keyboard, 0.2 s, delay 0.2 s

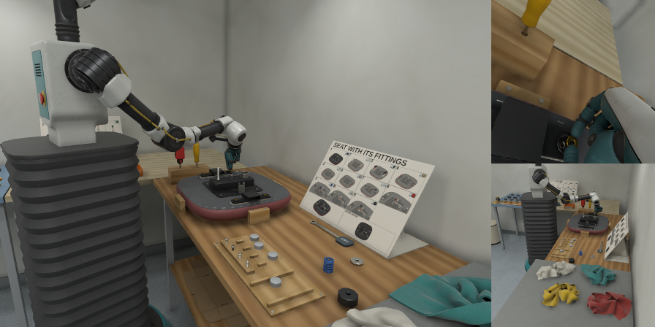R -70 410 1411, 0 100 0, -20 0 98, 4, tips 17 33 107, 18 59 108, 7 45 62, -10 43 56, -22 41 51. Base. Camera 473, 0 26 97, 100 -2 0

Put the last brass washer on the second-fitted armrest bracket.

> f1 x4
